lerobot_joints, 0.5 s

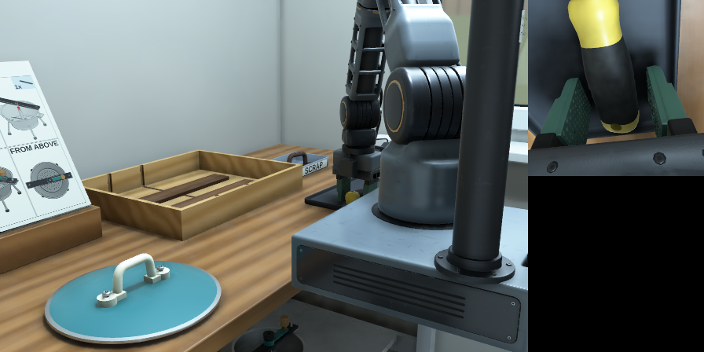R joints 47 31 128 0 19 48, 296 -254 20, 1 -1 -100, -100 8 -1, 52. Torso joints 519. Base. Camera -207 797 368, 56 -79 -25, -81 -58 -1
{"j1.pos": 47.1, "j2.pos": 31.5, "j3.pos": 128.4, "j4.pos": 0.0, "j5.pos": 19.1, "j6.pos": 47.6, "grip.pos": 55, "t1.pos": 519.2, "forward.pos": 0.0, "left.pos": 0.0, "turn_left.pos": 0.0}

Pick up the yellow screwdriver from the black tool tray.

{"j1.pos": 47.1, "j2.pos": 32.0, "j3.pos": 128.3, "j4.pos": -0.1, "j5.pos": 18.6, "j6.pos": 47.7, "grip.pos": 50, "t1.pos": 519.2, "forward.pos": 0.0, "left.pos": 0.0, "turn_left.pos": 0.0}
